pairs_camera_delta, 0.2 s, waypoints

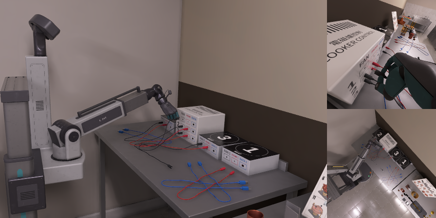R 77 74 2028, 29 84 46, 51 27 -81, 0, tips 18 36 104, 19 58 103, 7 32 70, -8 29 64, -17 31 56. Base. Camera 683, 3 -97 -24

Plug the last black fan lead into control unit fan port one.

position x=+1 y=+7 z=+2 rotation rx=+0.2 ry=+0.1 rz=+0.0 thumb thumb_x=+1 thumb_y=+5 thumb_z=-4 index index_x=+1 index_y=-7 index_z=-4 middle middle_x=+0 middle_y=+0 middle_z=+1 ring ring_x=-1 ring_y=+1 ring_z=-1 little little_x=+1 little_y=+0 little_z=+1 | base forward=+0 left=+0 turn_left=+0.0
